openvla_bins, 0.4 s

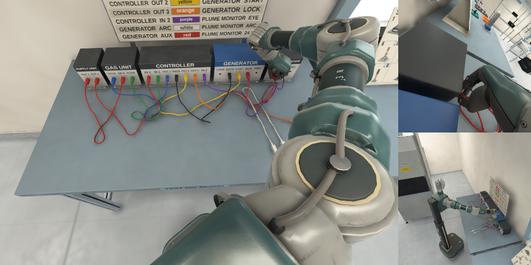R 333 -248 807, 8 43 90, 99 10 -13, 6, tips 13 33 124, 25 55 126, 7 54 125, -10 43 56, -22 42 51. Base. Head -37 60. Camera 1440, 0 -49 -87

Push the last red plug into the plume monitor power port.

127 127 128 128 128 128 0 128 129 128 128 128 127 128 127 128 128 129 128 128 128 128 128 128 128 128 128
